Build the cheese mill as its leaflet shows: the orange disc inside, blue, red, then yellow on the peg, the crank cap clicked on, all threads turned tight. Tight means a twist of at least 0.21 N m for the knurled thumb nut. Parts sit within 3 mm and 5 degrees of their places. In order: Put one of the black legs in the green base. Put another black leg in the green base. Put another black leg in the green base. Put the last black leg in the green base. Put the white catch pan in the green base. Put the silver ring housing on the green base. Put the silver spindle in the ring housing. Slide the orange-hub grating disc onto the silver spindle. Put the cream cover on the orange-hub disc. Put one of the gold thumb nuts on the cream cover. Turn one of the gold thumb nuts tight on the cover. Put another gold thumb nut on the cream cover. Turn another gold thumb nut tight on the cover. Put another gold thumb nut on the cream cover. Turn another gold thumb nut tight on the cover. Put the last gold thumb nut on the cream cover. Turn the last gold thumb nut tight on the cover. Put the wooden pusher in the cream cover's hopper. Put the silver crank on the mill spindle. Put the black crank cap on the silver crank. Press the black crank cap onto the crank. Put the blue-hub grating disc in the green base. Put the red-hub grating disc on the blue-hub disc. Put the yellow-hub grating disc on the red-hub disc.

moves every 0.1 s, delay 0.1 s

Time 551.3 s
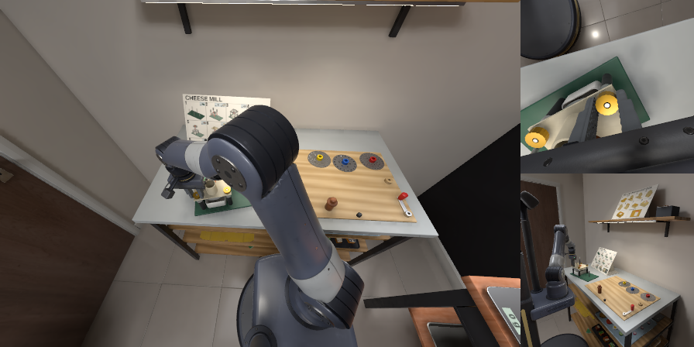C552 R440645334500600500400500507027e499542291

R501499499500530500500
R501499499500529500500
R501499499500529500500
R501499499500530500500
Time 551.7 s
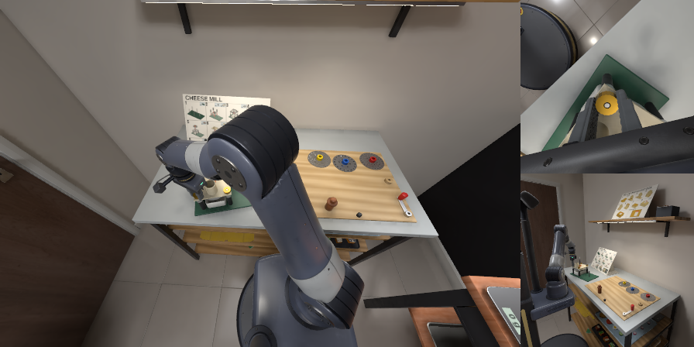C552 R440645334500600500413500550027e499542291

R501499499500530500500
R501499499501530500500
R501499499500529500500
R502499499500529500500
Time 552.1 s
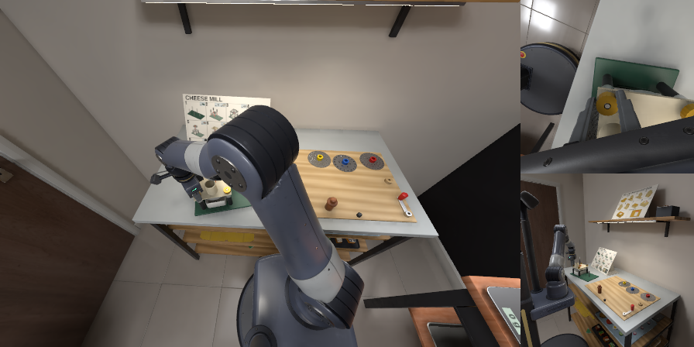C552 R440645333500600500448500585025e499542291

R502499499500529500500
R501499499500489500500
hold
hold
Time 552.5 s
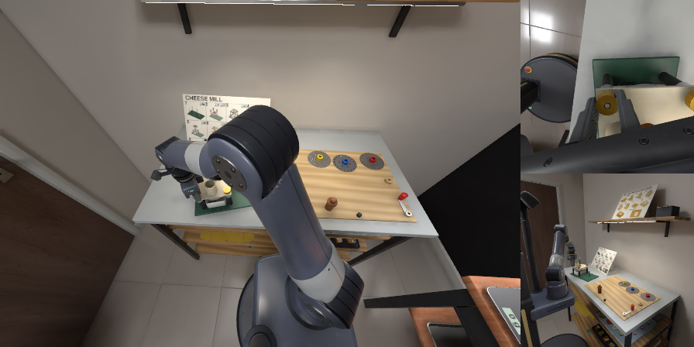C552 R440645334500600500450500587026e499542291

hold
hold
R501499499500499500519
hold
hold
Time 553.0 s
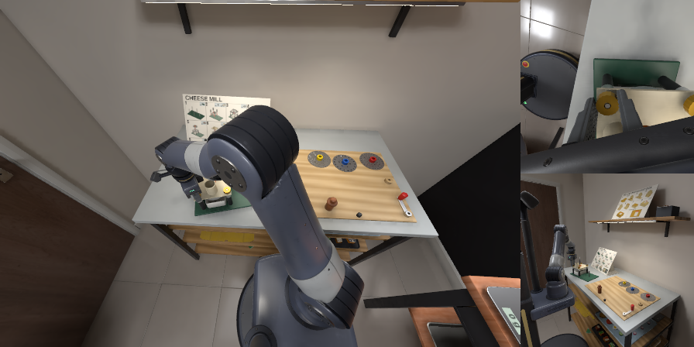C552 R440645333500600500449500586033e499542291

hold
hold
hold
R501495500
R501485500
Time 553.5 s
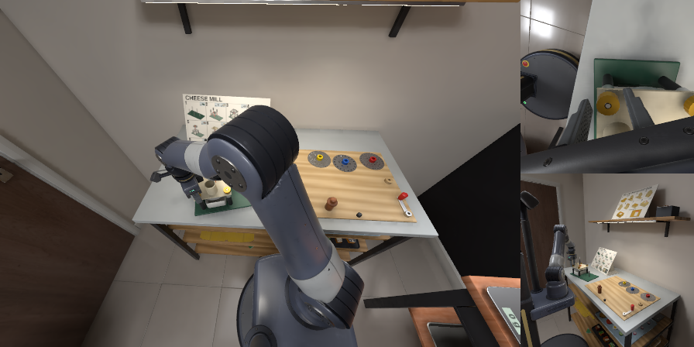C552 R440645333500600500449500586044e499542291

R502474499
R504465499
R513464500500498501500
R526472500499495501500
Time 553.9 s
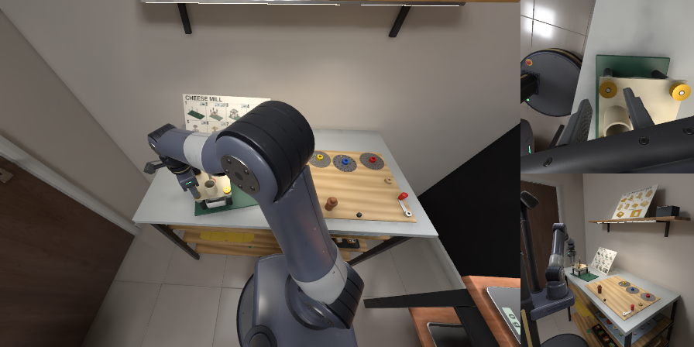C552 R443631334499600500447500585044e505538287

R540482499498489502500
R551492500497482503500
R556501500496478504500
R557506500496476504500
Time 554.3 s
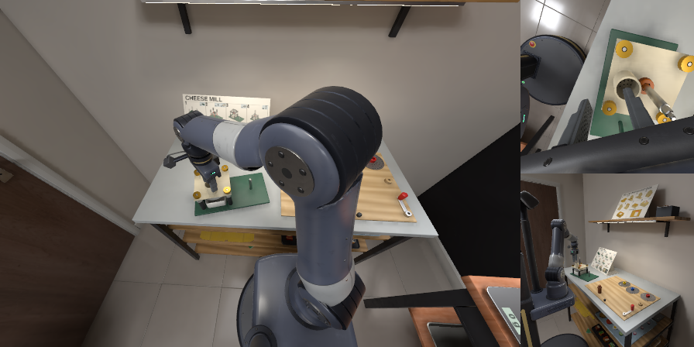C552 R460626334496600496431500573044e516533283

R556508500495474503504
R555508500495472503500
R553508500494472503507
R553508499493472502500
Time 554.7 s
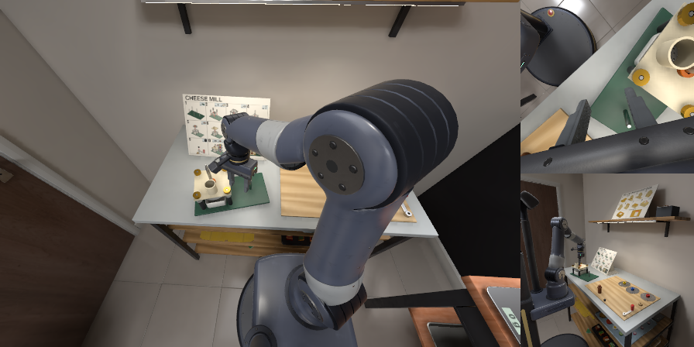C552 R484630334493599486408499540052e526530280

R552507500494472501506
R552507500494471500500
R550508500493471499503
R550508500493472498500
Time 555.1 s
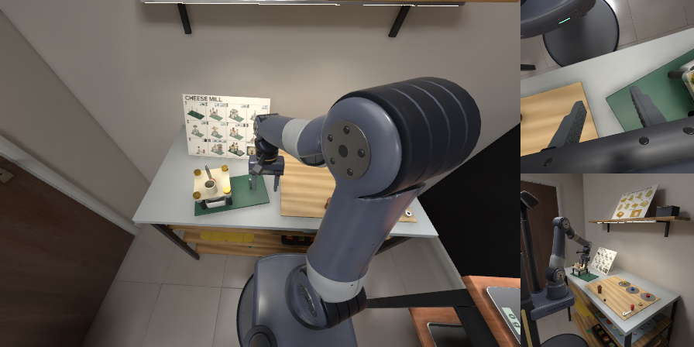C552 R509634334501596474400499493064e532530284

R551508500493472498500
R552508500494471497500
R553508501494471496500
R555508501494471495500
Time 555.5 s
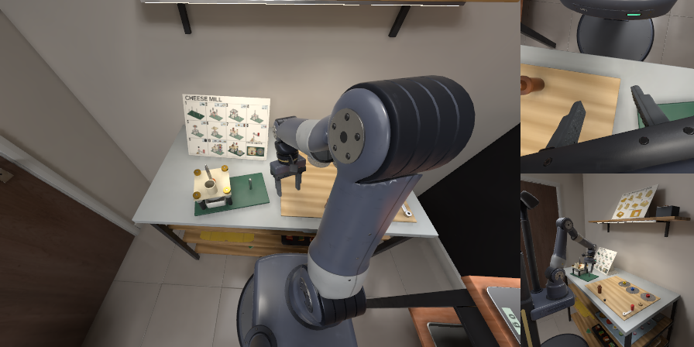C552 R532638335517593468412499452064e535531288

R558509501494471495500
R560509501495472495500
R561509501496473494500
R557508501497477494500
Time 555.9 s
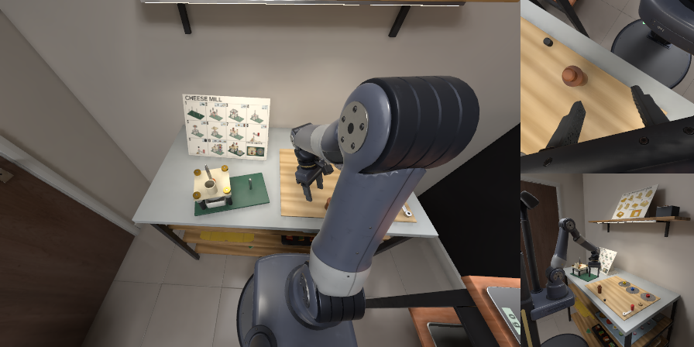C552 R554641335533590471435499424064e538531290

R545506501498483495500
R532504501499488497500
R519502501500493498500
R507501501
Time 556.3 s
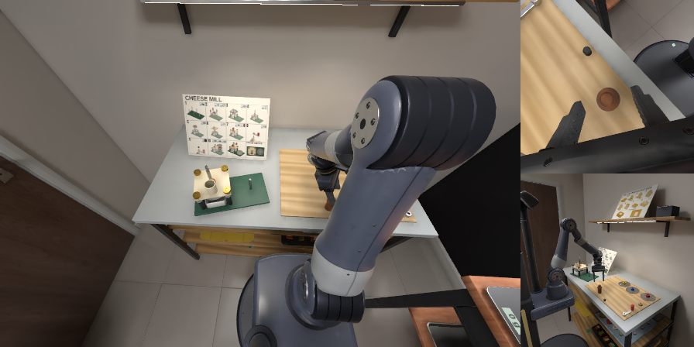C552 R572644335544587477454499411064e542532291

hold
hold
hold
hold
hold
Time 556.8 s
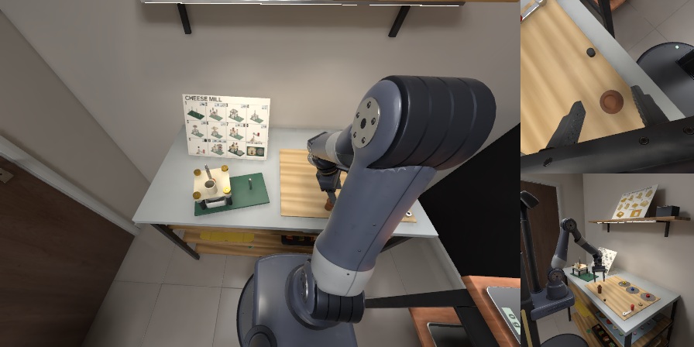C552 R573644336545587478455500410064e542532291

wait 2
R501502499500497500500
R501503499500494500476
R501504500500491500500
R501505500500489500500
R501506500500489500500
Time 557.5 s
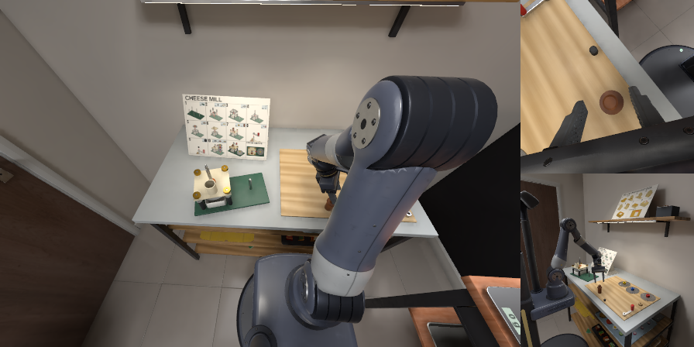C552 R573646336547587482465500406049e542531290

R501507500500491500500
R501512499
R500516499501499500500
R500514500
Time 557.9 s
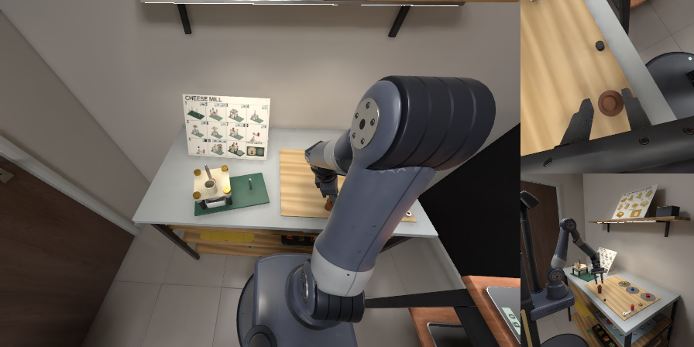C552 R573649336548587487475500403040e542532291

R500510500
R501505500500500500500
hold
hold
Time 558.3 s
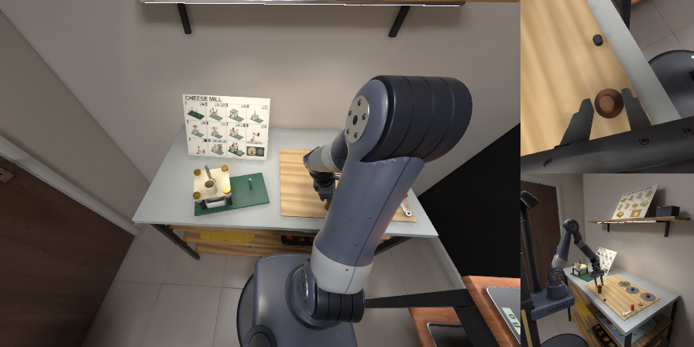C552 R573654336549587488475500403040e542533295

R500500499
R500500499500500500460
hold
hold
hold
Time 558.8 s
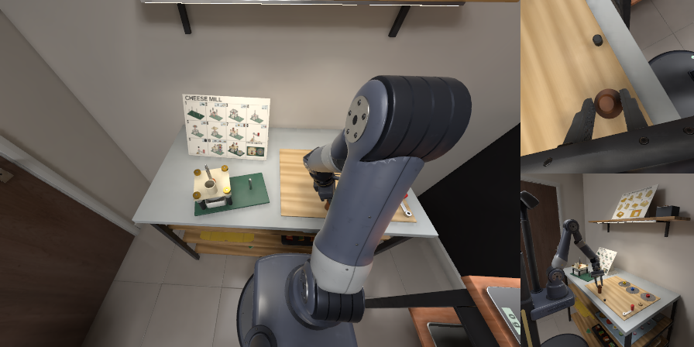C552 R573654335549587488475500403031e542533295

hold
hold
R500499500
R500495500
R500490499500499500500
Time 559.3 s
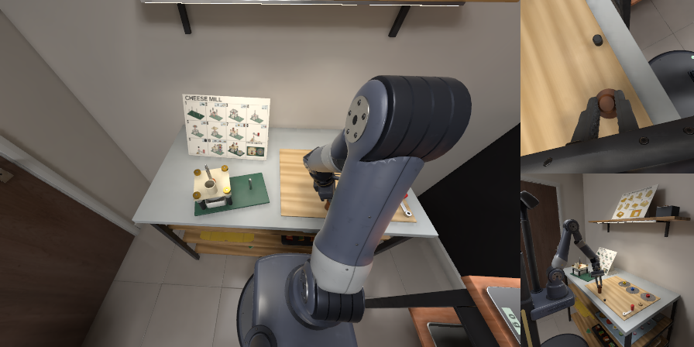C552 R573654336549586488475500403022e542533295

R501485499
R501482499
R500484500
R500489499
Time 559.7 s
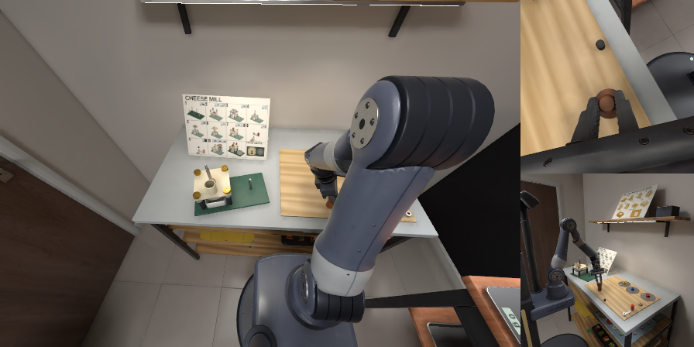C552 R573648336549587488476500403022e542531290

hold
hold
hold
R491496500500498500500
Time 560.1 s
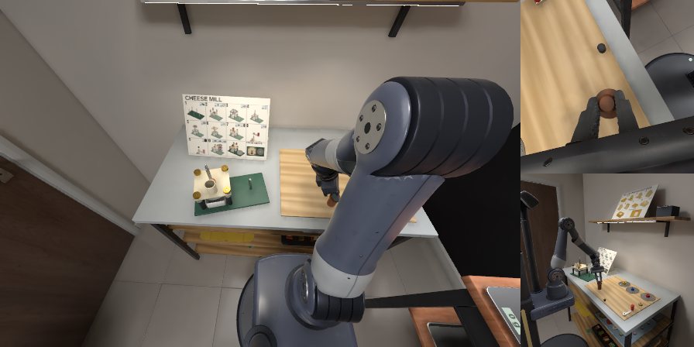C552 R573645335549586488476500403022e542530287

R480493501500494500500
R467489502500489500500
R457486502499484500500
R450484503499479500500
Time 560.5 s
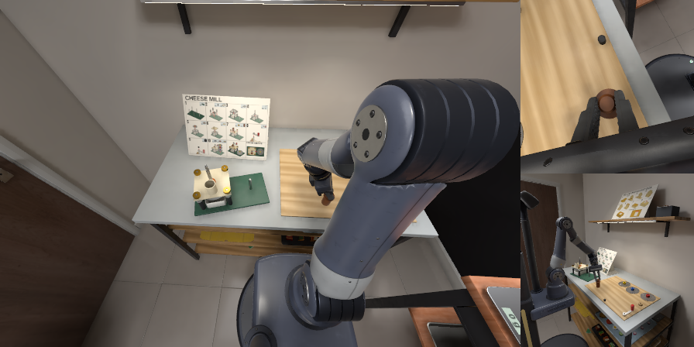C552 R565643336550586493485500401022e539529283

R445483503500476501500
R445483503500474501500
R447484503500473501500
R449484503500473501500
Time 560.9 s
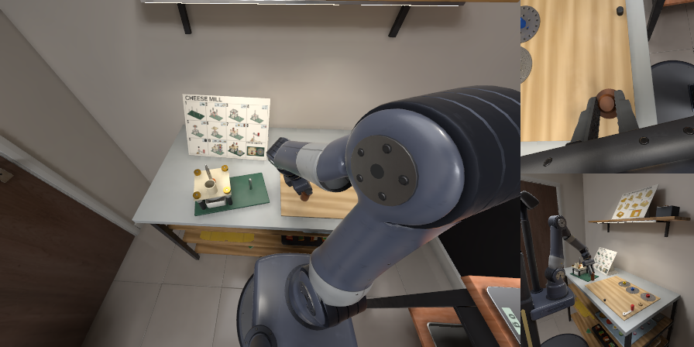C552 R539634337549586512525500403022e535527271

R449484503499472501500
R450484504499473501500
R451484504500473501500
R451485503500472501500
